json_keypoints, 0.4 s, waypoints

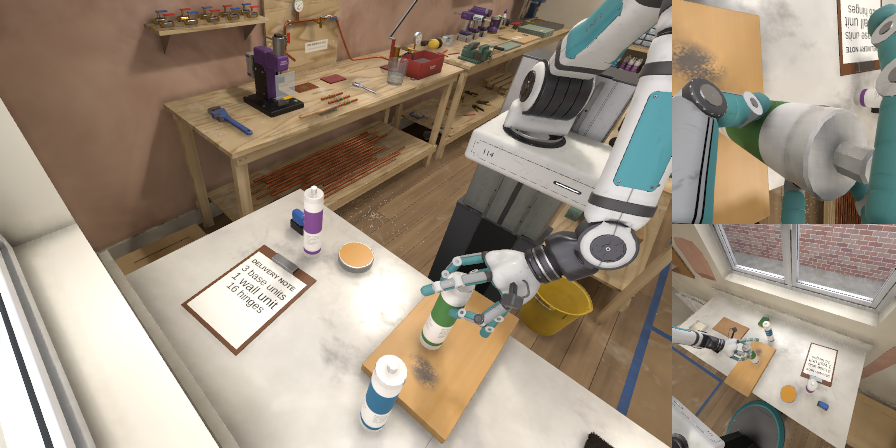R 506 93 194, 38 -54 -75, -76 -65 8, 39, tips 0 -29 146, 89 -29 145, 17 22 146, -5 25 143, -100 -32 140. Camera 957 178 708, -56 -49 -67, -71 71 7
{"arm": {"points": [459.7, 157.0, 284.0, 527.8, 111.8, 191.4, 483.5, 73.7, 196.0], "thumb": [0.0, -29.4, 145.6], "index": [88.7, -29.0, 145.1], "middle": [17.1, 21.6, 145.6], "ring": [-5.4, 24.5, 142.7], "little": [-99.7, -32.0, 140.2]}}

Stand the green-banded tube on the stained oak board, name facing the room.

{"arm": {"points": [459.9, 157.0, 281.0, 522.2, 107.3, 188.7, 489.3, 79.0, 192.0], "thumb": [-1.0, -6.4, 133.6], "index": [89.4, -28.8, 145.2], "middle": [10.1, 5.6, 137.6], "ring": [0.6, 8.5, 134.7], "little": [-100.1, -32.1, 140.1]}}
